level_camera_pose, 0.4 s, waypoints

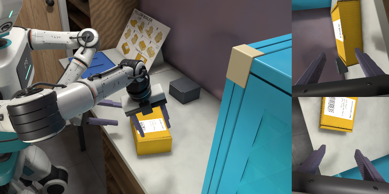R 43 593 686, 28 94 19, 94 -31 16, 80. L -100 677 866, 95 26 17, -26 97 -5, 80. Base. Camera 780, 1 56 83, 100 -2 0
R511648422528594519594469516080 L475669466595526517474597495080 B500500500

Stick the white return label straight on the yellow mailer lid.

done
